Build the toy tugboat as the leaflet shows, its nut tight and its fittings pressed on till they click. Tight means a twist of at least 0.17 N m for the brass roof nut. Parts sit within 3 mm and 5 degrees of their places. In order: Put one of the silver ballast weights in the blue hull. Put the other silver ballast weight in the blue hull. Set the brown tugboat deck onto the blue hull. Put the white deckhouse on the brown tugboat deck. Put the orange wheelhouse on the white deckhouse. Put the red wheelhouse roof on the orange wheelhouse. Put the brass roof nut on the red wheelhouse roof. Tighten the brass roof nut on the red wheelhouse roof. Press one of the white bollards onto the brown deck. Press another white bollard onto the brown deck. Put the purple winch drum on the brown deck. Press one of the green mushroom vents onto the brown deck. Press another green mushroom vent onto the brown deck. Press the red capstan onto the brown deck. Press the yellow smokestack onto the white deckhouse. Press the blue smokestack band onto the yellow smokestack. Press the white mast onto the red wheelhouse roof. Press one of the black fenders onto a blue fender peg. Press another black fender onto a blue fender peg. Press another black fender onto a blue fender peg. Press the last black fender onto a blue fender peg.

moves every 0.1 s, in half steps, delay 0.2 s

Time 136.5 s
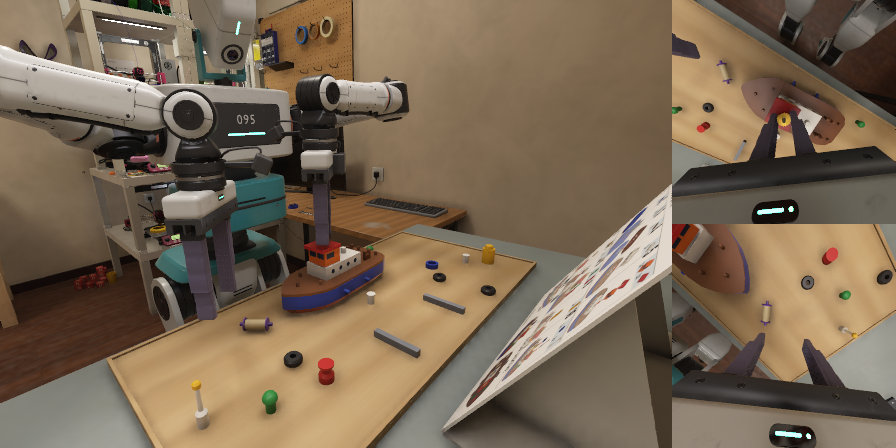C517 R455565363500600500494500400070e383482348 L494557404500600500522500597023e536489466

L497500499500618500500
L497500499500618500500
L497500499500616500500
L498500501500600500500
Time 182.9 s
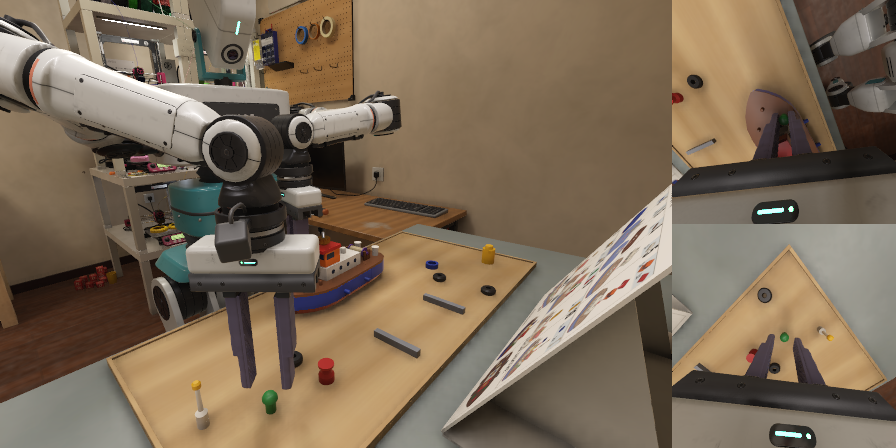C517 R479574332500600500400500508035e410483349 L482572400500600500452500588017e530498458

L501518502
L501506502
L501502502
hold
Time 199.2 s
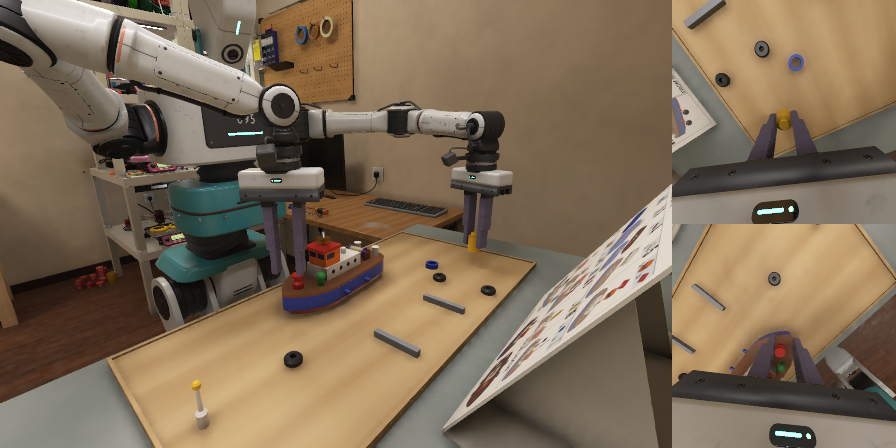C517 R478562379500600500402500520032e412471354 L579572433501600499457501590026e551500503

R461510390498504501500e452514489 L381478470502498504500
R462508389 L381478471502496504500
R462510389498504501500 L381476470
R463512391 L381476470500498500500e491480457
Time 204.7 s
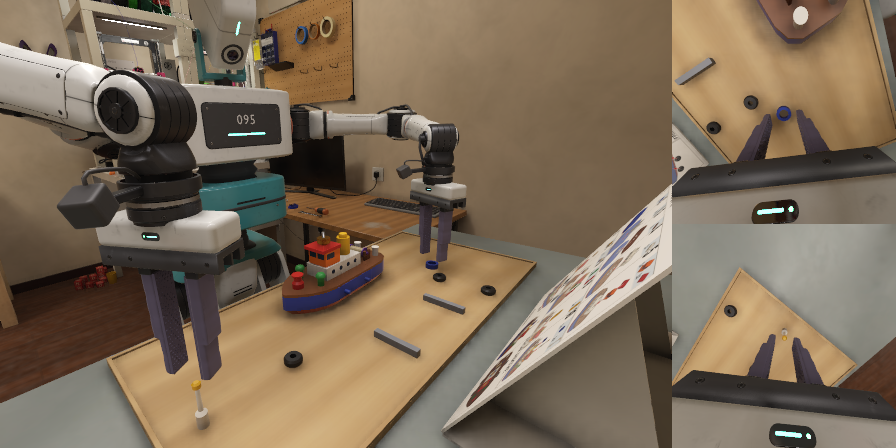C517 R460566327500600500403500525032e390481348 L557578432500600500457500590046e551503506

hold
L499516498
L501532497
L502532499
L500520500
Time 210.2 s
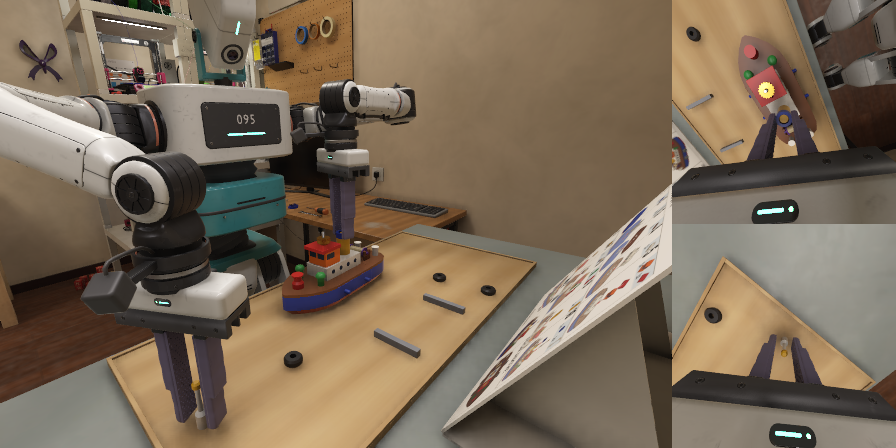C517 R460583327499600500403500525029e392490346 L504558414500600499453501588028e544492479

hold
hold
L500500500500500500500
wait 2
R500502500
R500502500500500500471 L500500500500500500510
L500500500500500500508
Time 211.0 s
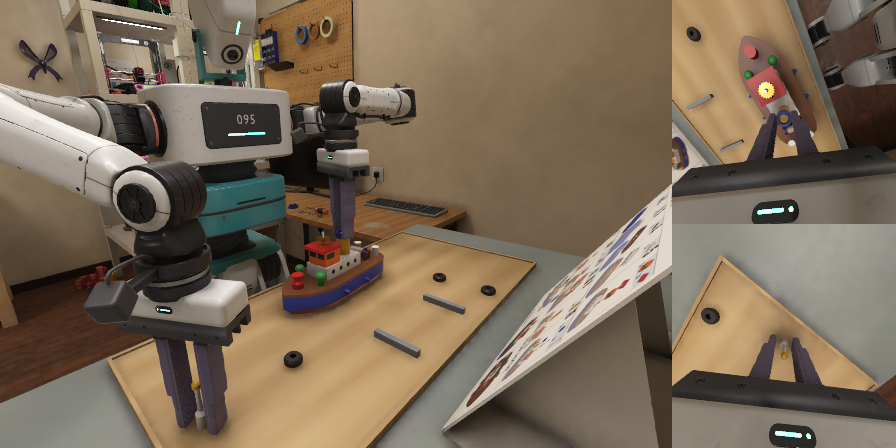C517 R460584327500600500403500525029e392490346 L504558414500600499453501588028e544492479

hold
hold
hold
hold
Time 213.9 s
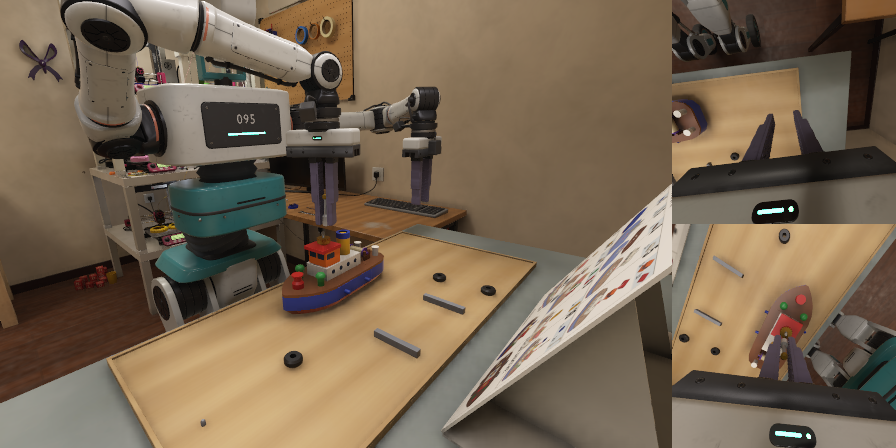C517 R496548406500600500407500536012e433465367 L560556475500600500568500573036e542499547

R492512489
R497518495
R499518498
R500516500
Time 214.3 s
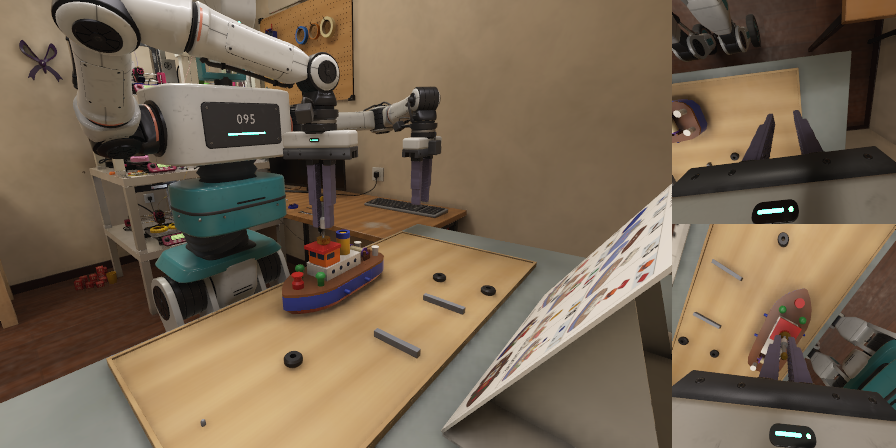C517 R494549404500600500407500536012e431466366 L560556475500600500568500573036e542499547

R500528500
R500536500
R502534499
R500532500
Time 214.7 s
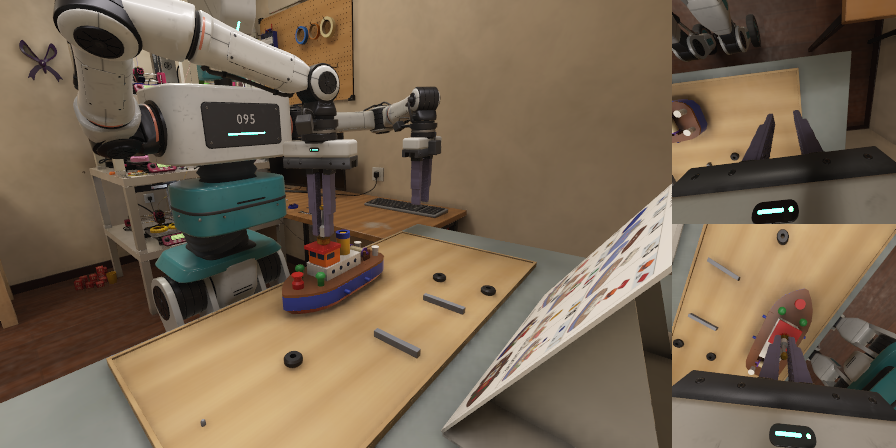C517 R494553403500600500407500536012e432468366 L560556475500600500568500573036e542499547

R500518500
R500506500
R500502500
hold
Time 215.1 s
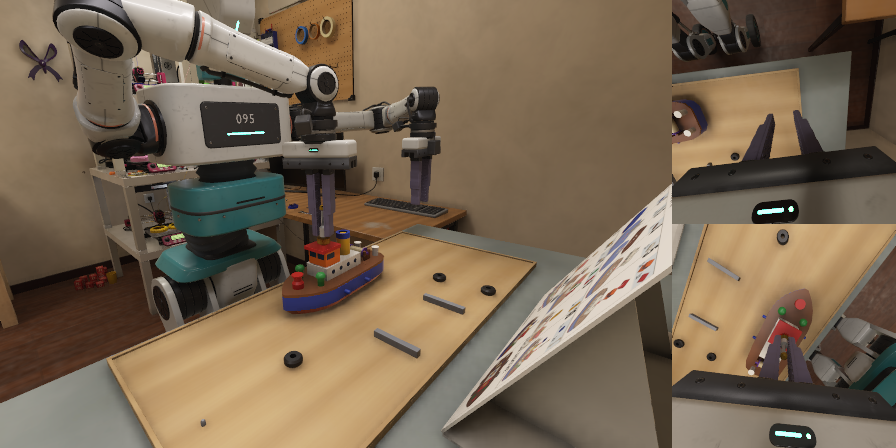C517 R494553404501600500407501537012e432468366 L559556475500600500568500573036e542499547

hold
hold
R502502499500500500540 L502500499500500500508
R502502499500500500540
R502502499500500500540
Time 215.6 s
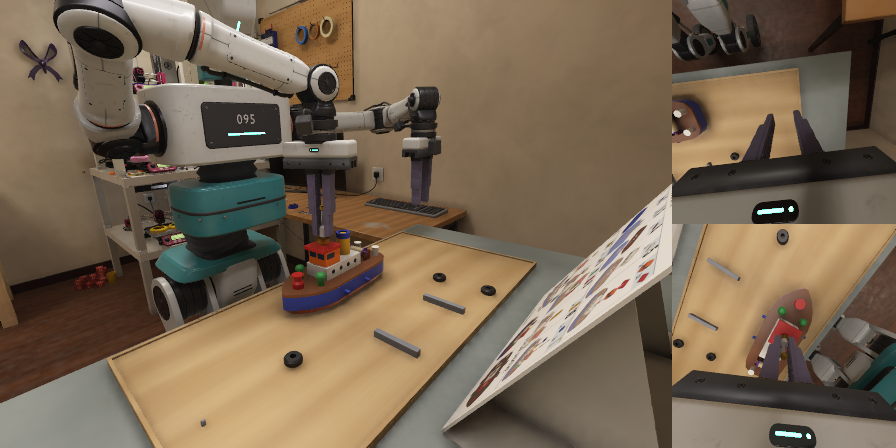C517 R494553404500600500407500536012e432468366 L560556475500600500568500573036e542499547

R500502500500500500540
R500500500500500500540
R500500500500500500533
hold
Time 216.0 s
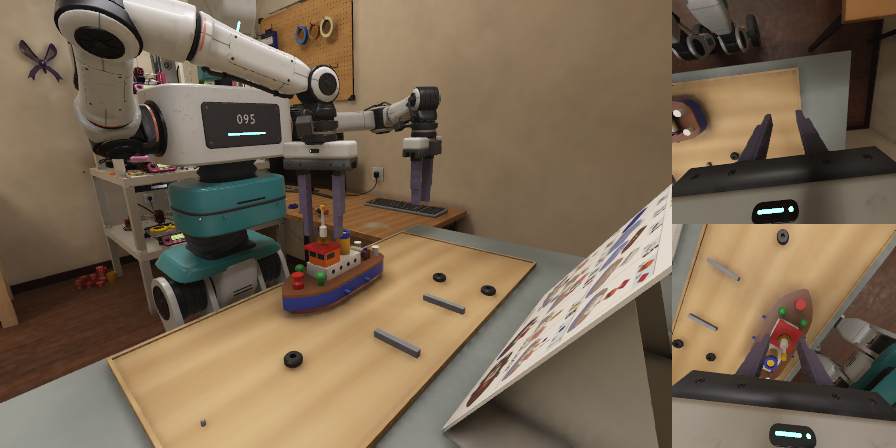C517 R494554403500600500407500536052e432468366 L560556475500600500568500573044e543499547

R500500500
R502498499 L500502496498498501500
R503490492500496500500 L501508479495490503500
R504484482501488502500 L505514457488478506500
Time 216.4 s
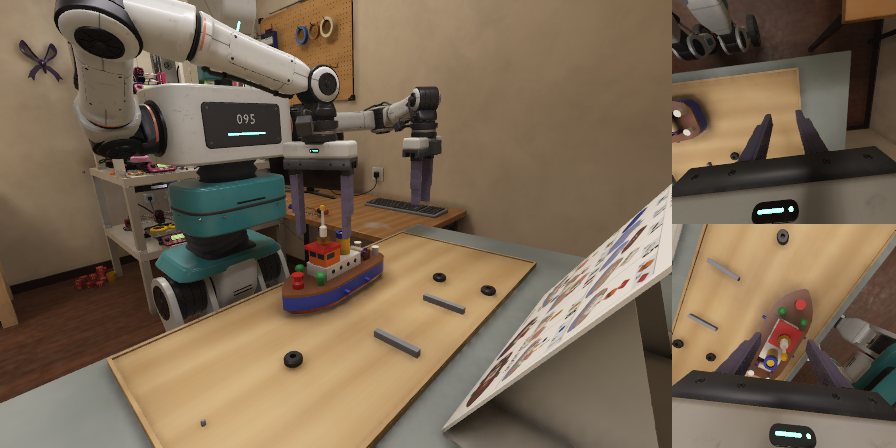C517 R494553403500600500407500536084e432468366 L560556475500600500568500573044e543499547

R514498454504466503500 L507522427479458516500
R527518430504442503500 L507530406470440525500
R538528426505430504500 L507530401466430531500
R546526440506424503500 L507524409467428537500
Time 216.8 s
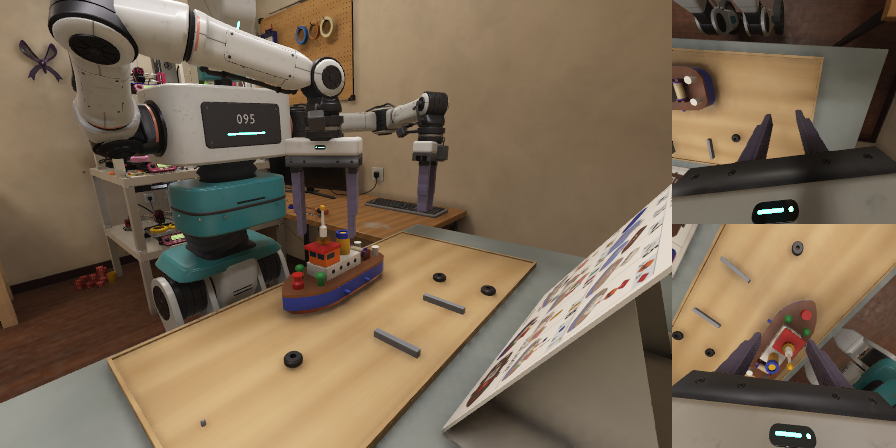C517 R497552396499600501402499518084e431470364 L561560463493599487547515587044e544500544

R557526466505422502500 L505520414470432543500
R570526486506424499500 L506518416473434548500e507518483
R579526509506426499500 L507518418476436553500
R577526523506432499500 L508516419479440558500
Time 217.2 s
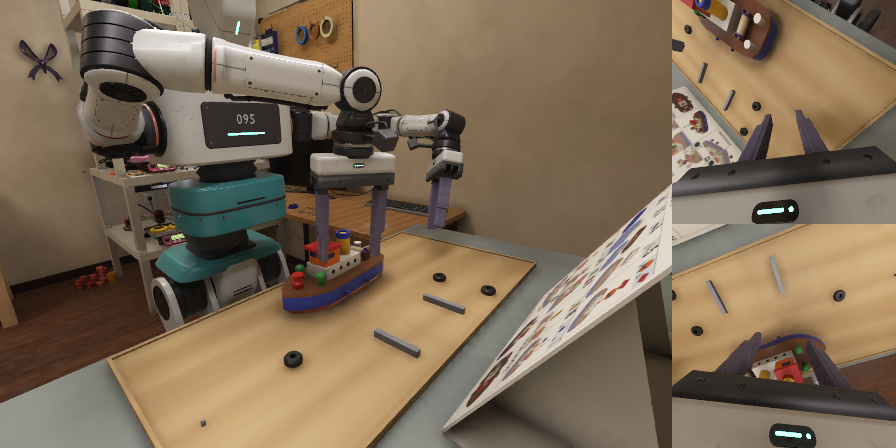C517 R506558385495600504405497468084e437481363 L562565445480590461497539592044e546505540

R554530522504452498500 L507518418480444562500
R527532513502474499500 L508518415482448566500
R511518503 L508520408484454569500
L510522407485462566500
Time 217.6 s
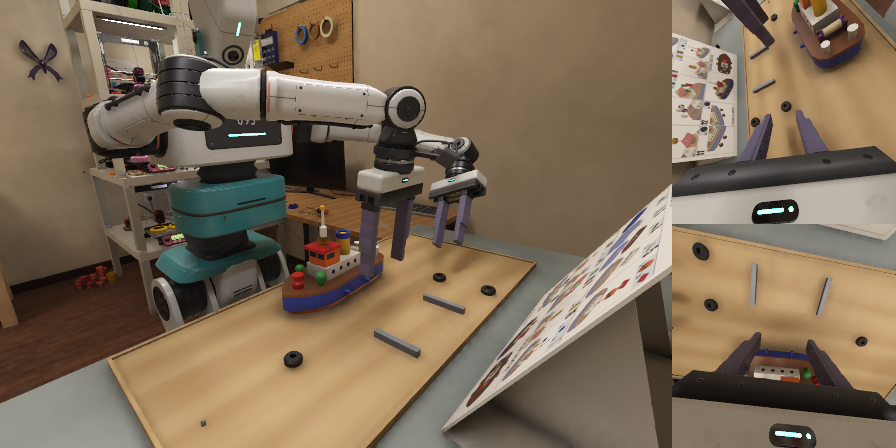C517 R521564388492599507431499428084e452490375 L563569426468570437440536571044e547511534

L510518423490472550500
R500500500 L506512447493484531500
L503506471496494513500
L500502491499498503500
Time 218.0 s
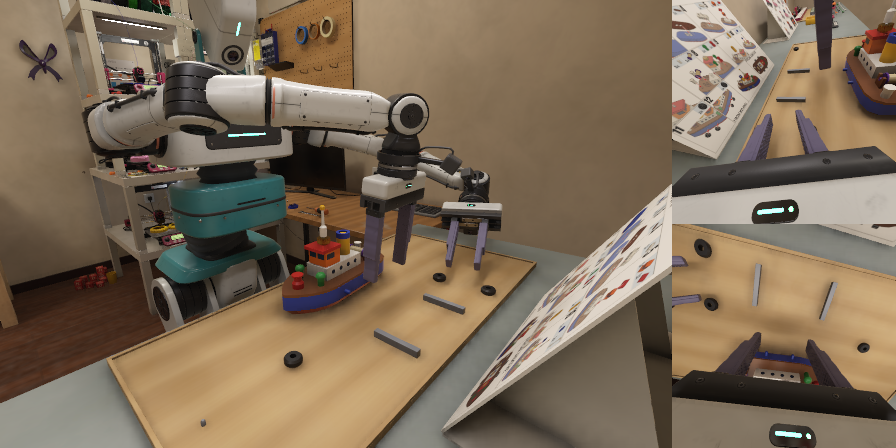C517 R522566388492599506434499425084e453492376 L565574406460545420411503546044e548523519

L500500500
hold
B499500500
B491500500
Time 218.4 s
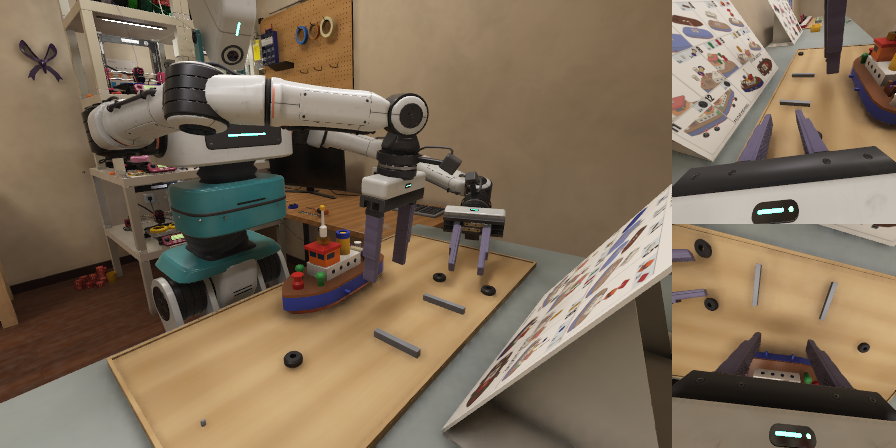C517 R522566388492599506434500425084e453492376 L565574403460542419410500544044e548526516

B477500500
B467500500
B469500500
B481500500
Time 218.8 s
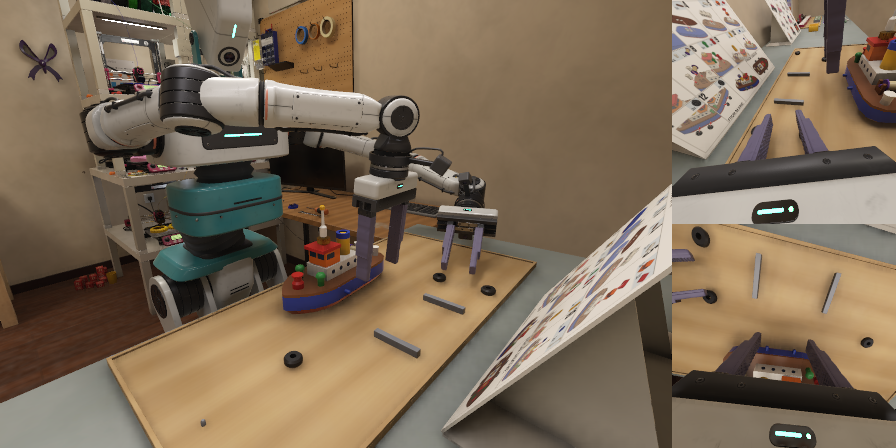C517 R517567393492599507434500425084e450492379 L561575408460542419410500544044e544526519

hold
hold
hold
hold
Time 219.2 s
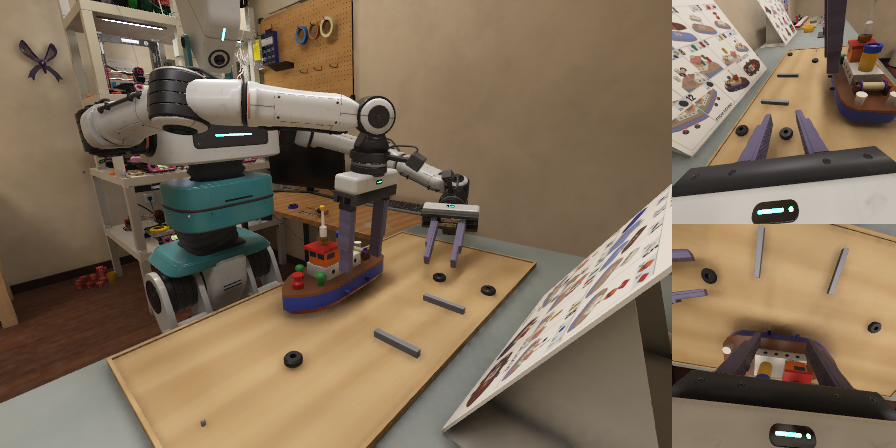C517 R512566398492599506434500425084e443492386 L555574413460542419410500544044e537526525

hold
hold
L500510500
L497522499
L497532499
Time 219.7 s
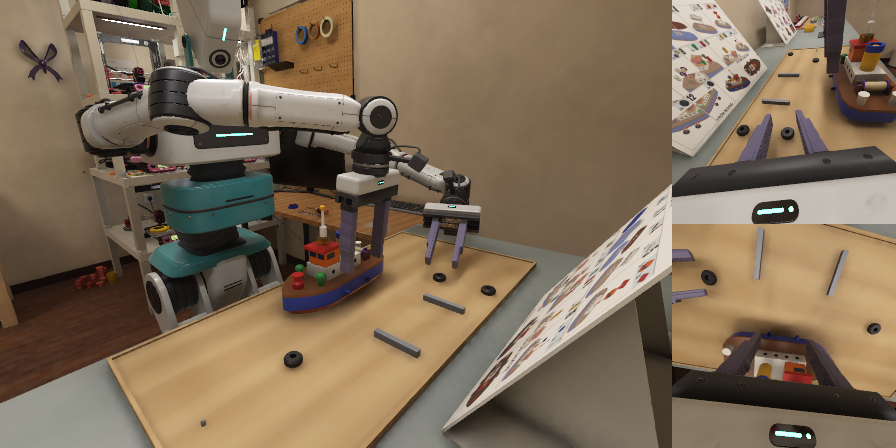C517 R512566397492599506434500425084e443492385 L556574413460542419410500544044e538526525

L499534498
L500524500
L498512501
hold
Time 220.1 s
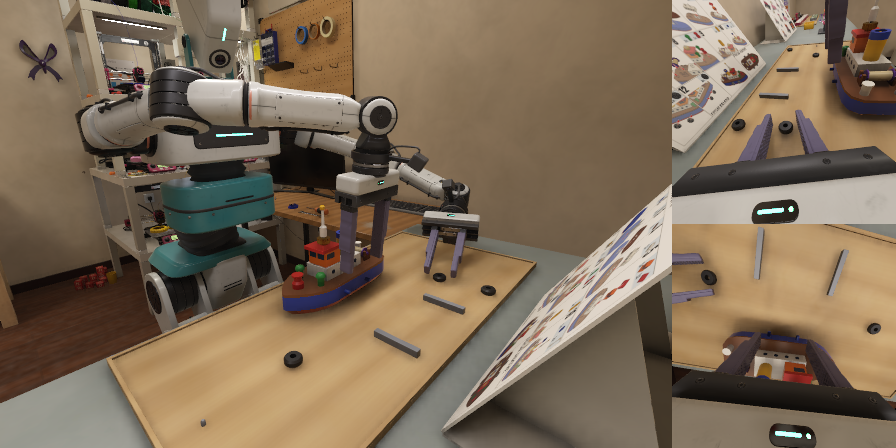C517 R512566398492599506434500425084e443492385 L555580412460542419410500544044e537529523

hold
L500500500500500500460
L502500499500500500460
L502500499500500500460
L500500500
hold
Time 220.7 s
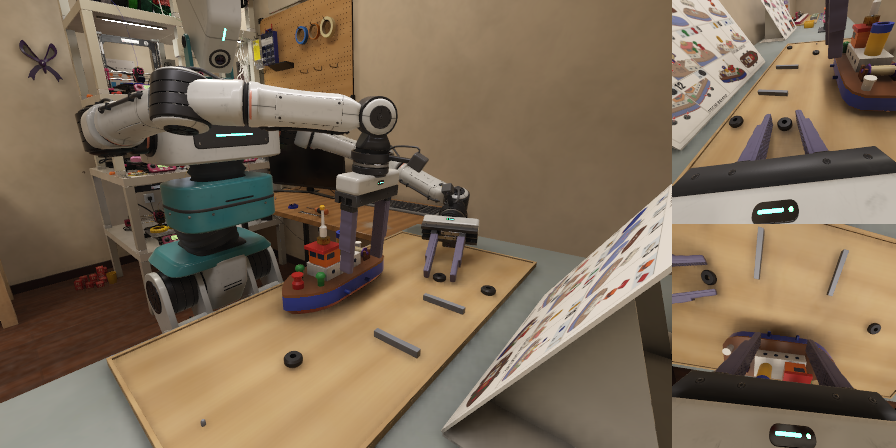C517 R512566398492599506434500425084e443492385 L555582413460542419410500544044e537530522

L500500500500500500471
R500504500 L500496500
R500520500 L498478501499500498500
R500540500 L494458505501502493500
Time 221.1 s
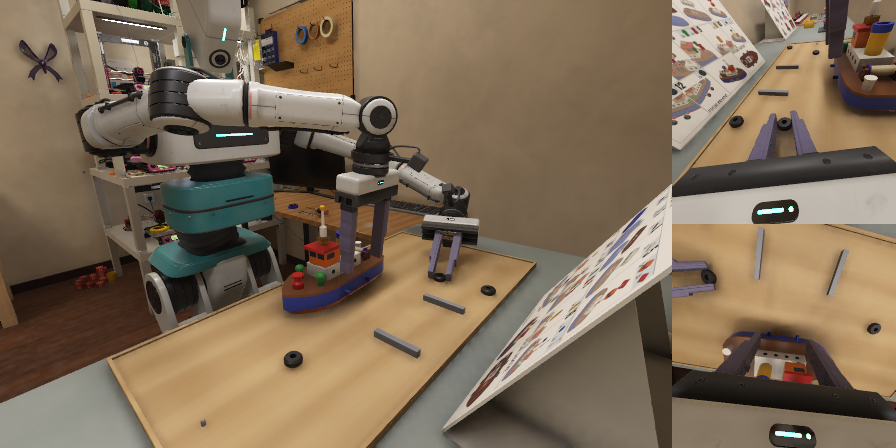C517 R512566398492599506434500425084e443492385 L555582412460542419410500544026e537530522

R500550500 L473448521502508474500
R499550498 L452446538502514456500
R500538500 L435454552504520444500
R500524500 L418468559508528433500
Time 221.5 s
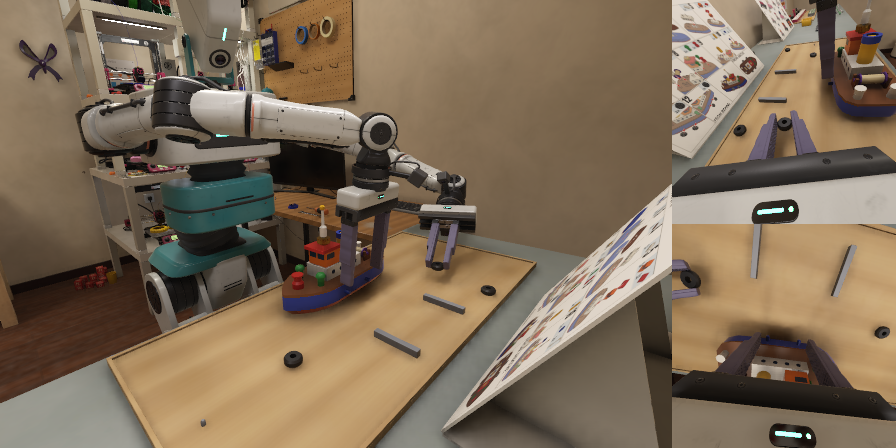C517 R512574397492599507434499425084e444496385 L553574414462547420412509547026e538524529

R502514499 L411476558510534427500
L410480552513540426500
R500500500 L409480541518544425500
L409480529522548425500e512462480
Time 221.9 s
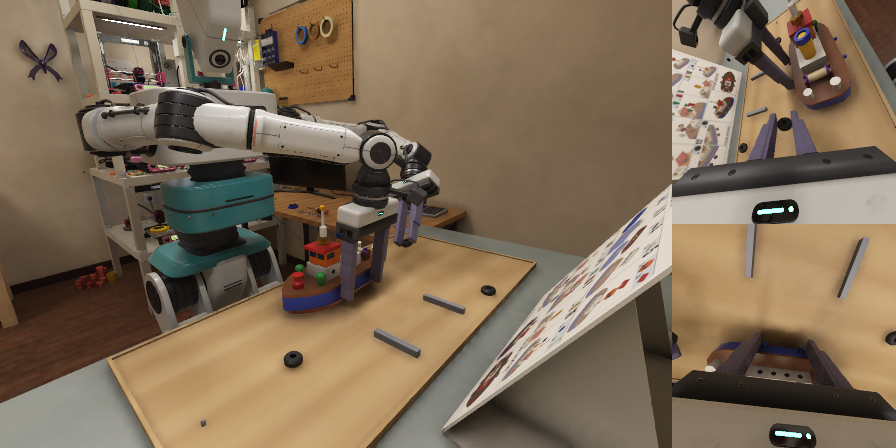C517 R512580398492599507434500425084e444500386 L536566427477566428437546562026e536510548

L412480517526550428500e526464437
L411480506528550433500
L412482496530550437500
L414486486533548442500
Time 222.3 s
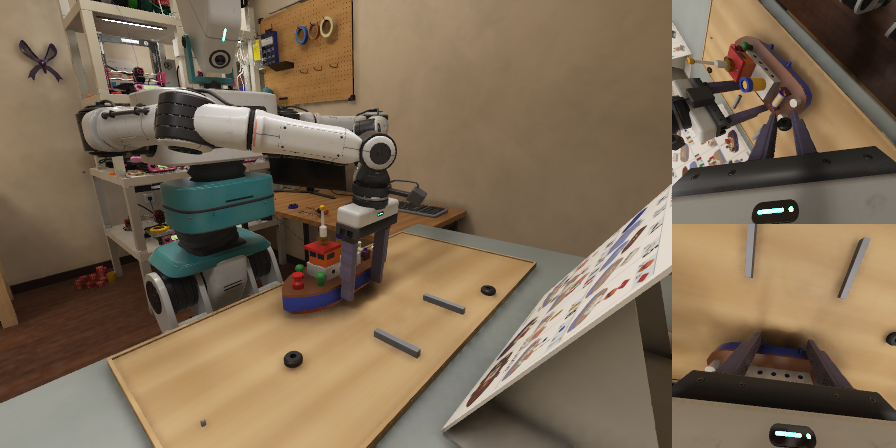C517 R512580398492599506434499425084e444500386 L517561434498583444494556583026e538502544

L416502481534546448500
L421542482537546454500e460464307
L434578487532540461500
L462594493519526476500
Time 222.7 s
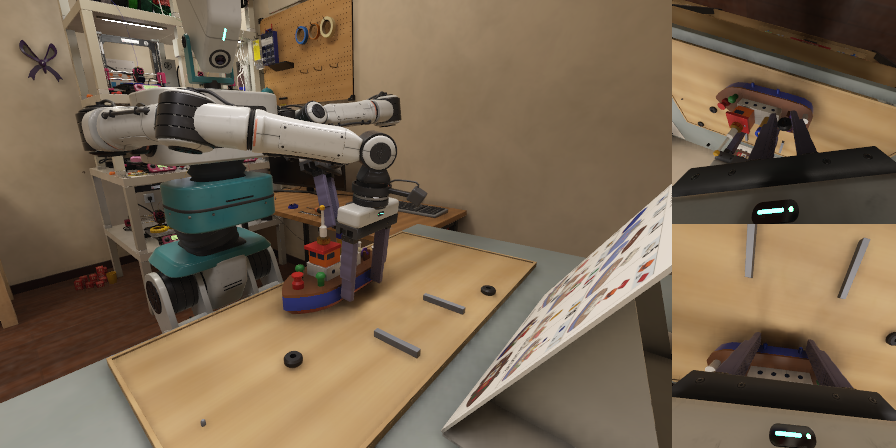C517 R512580398492599506434499425084e444499386 L497559432520590462546526585026e540492507

R500500500 L484590499511512490500
L494560501
L497526499
L498508501
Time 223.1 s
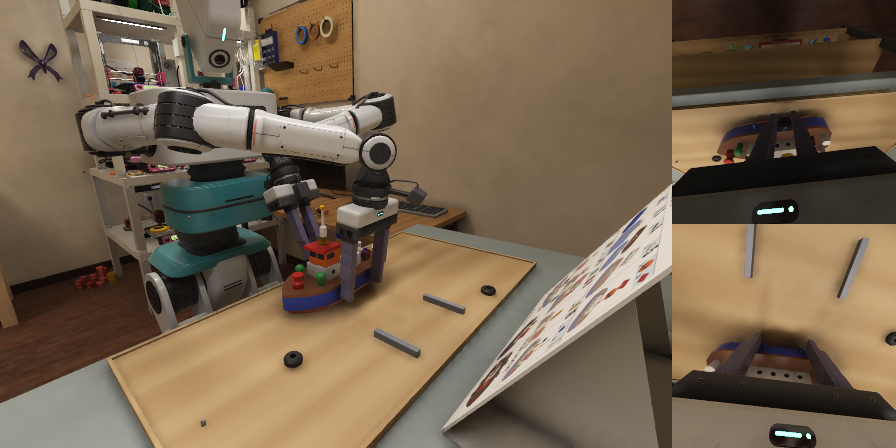C517 R512580398492599506434499425084e444499386 L488577430533590472565500576026e531497481

hold
hold
R498500501 L508498494501502502500
R496500502 L512498489502502504500
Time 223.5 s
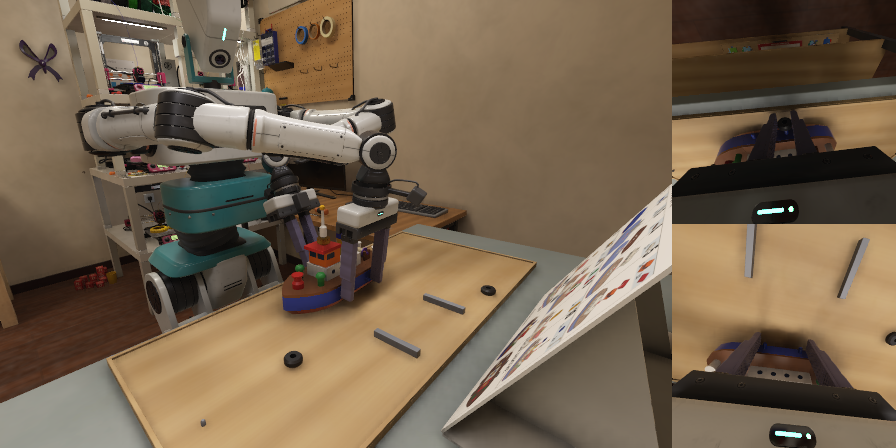C517 R512580397492599506434500425084e444499386 L488581430532591472565500576026e531499480

L511500490
L506504495
L504506495
L504504495
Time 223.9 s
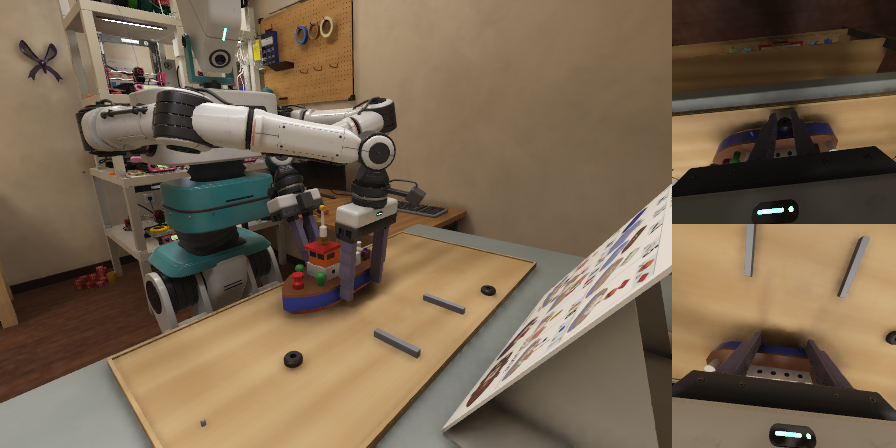C517 R512580398492599506434500425084e444499385 L490581428530591473566500575026e532498482

L510502493
R497502504502498499500 L517500485
R481502516505492504500 L531500473497500495500
R466500531507488510500 L541500465494500492500
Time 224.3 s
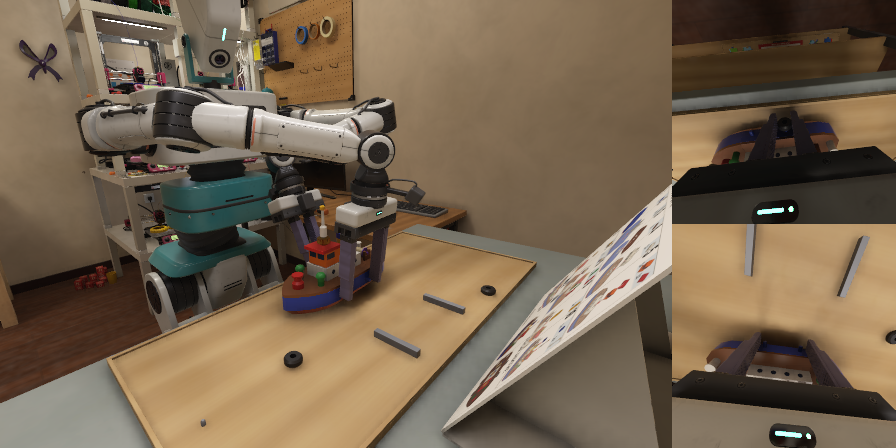C517 R512580398492599506434500425084e444499385 L490581428531591473566500575026e532498483

R467502535509488509500 L538500469491500491500
R473508534509488509500 L534500471491498491500
R490510521506494508500 L519500484495498496500
R508512507503498505500 L505500497497498499500
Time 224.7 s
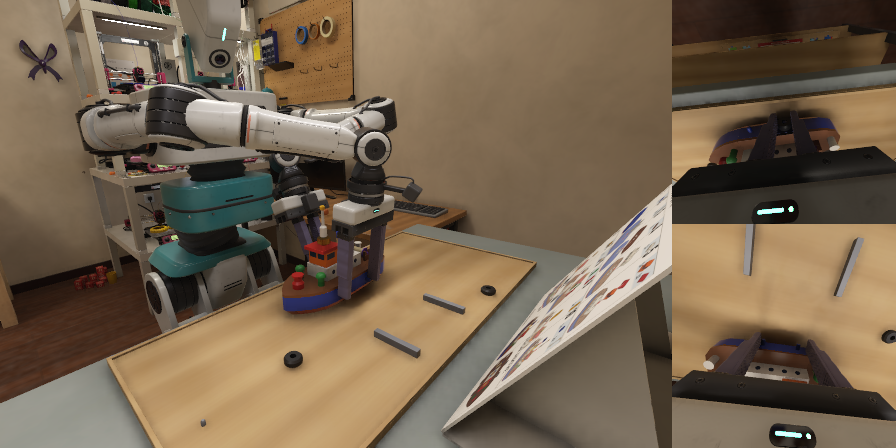C517 R511579397494600506434500425084e442498383 L492581426530592473567500574025e532498483

R509508500502500504500 L500500500499498498500
hold
hold
hold
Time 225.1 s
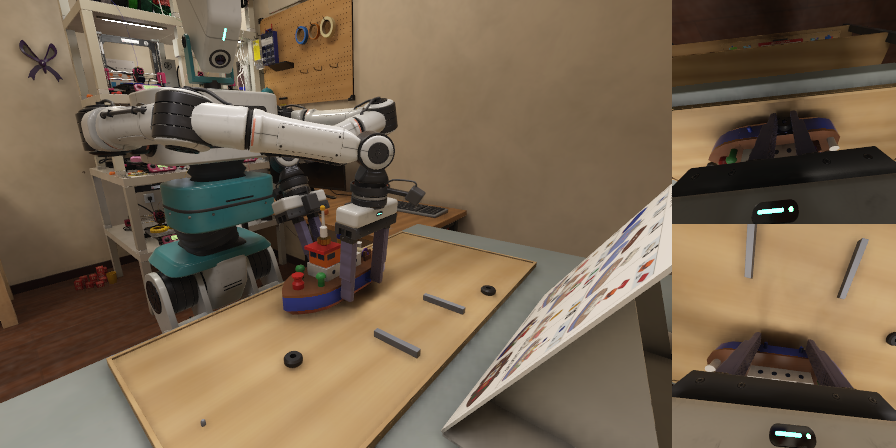C517 R513580397493600506433500425084e444499385 L492581426530592473567500574025e532498483

L498500501498498501519
hold
hold
hold
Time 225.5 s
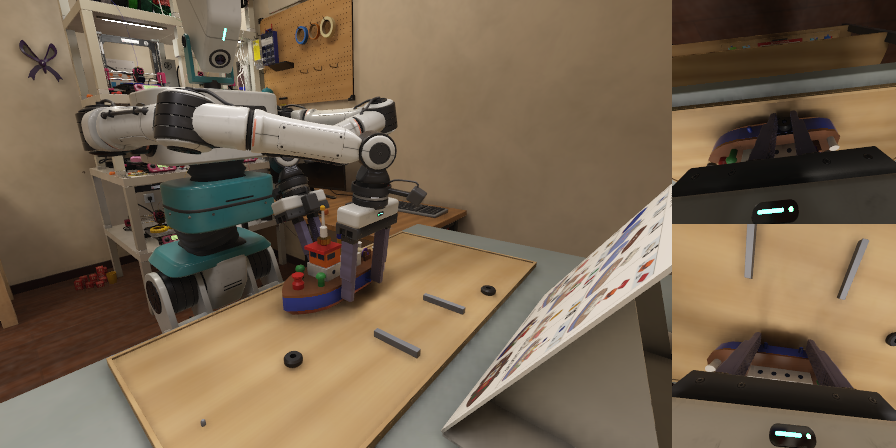C517 R512580397492600507434500425084e444499385 L492581426530592473567500574025e532498484

hold
hold
R500496500 L499500503
R500476500 L493490508
